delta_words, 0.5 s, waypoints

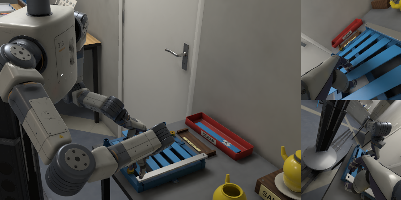R -11 780 949, 1 100 0, -53 1 85, 40, tips 15 19 124, 24 74 126, 6 75 126, -10 40 66, -22 39 60. L -19 842 1194, 0 100 0, -85 0 -52, 27, tips 15 -26 124, 24 -67 125, 6 -68 125, -10 -43 56, -22 -42 51. Base. Camera 1663, 2 47 88, 100 -5 0

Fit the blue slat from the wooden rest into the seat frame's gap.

R right 0 open 1t500500500i500499500m500500500r500500500l500500499 L right 3 down 15 near 4 ccw 1 close 15t503477493i499512496m500511495r500501500l500500500 B500500500
